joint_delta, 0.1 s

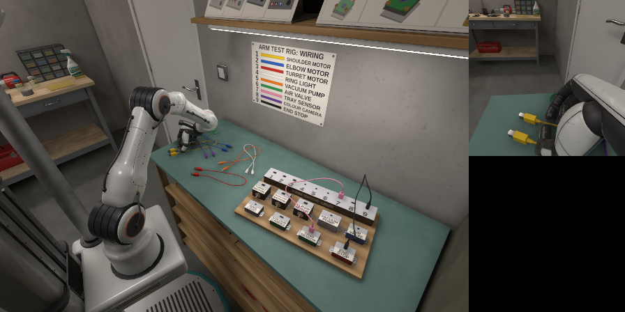R joints -39 42 88 43 65 -87, 399 540 1, -53 9 -84, 17 99 -1, 1, tips 25 50 154, 25 84 155, 9 61 104, -14 57 92, -30 55 83. Torso joints 504. Base. Camera 157 -546 731, 38 70 -60, 85 -52 -7

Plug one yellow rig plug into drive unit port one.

R494494514510489498504t499497501i499502501m500500502r500500502l500500502
